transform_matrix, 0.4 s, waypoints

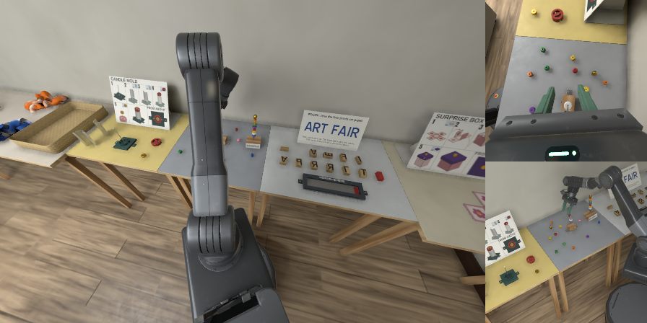R 679 -133 205, 19 46 -87, 93 -37 0, 44. Base. Camera -96 -28 733, 59 -22 -77, -35 -94 0
matrix: 0.321 0.928 0.189 0.679 0.805 -0.373 0.461 -0.133 0.498 0.004 -0.867 0.205; gripper: 0.044
base: 0.000 0.000 0.000

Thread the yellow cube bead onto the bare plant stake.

matrix: 0.150 0.984 0.091 0.709 0.853 -0.176 0.491 -0.077 0.500 0.004 -0.866 0.205
